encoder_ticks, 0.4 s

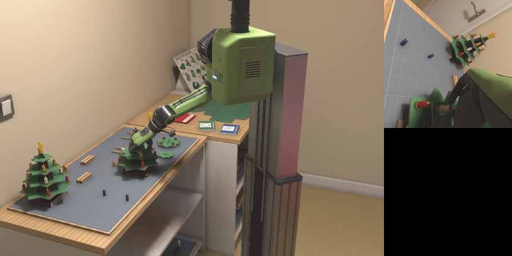R joints -33 40 117 -48 17, 334 -370 127, 6 -39 -92, 99 14 0, 12, tips 18 28 107, 18 66 108, 6 44 73, -10 40 65. Torso joints 880. Base. Camera 731 1298 949, -33 -86 -38, -93 37 -1
1676,2506,3384,1499,2247,12,18,28,107,18,66,108,6,44,73,-10,40,65,880,0,0,2048

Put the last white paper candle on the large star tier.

1697,2552,3447,1452,2308,15,17,26,107,17,68,108,6,44,74,-10,40,66,880,0,0,2048
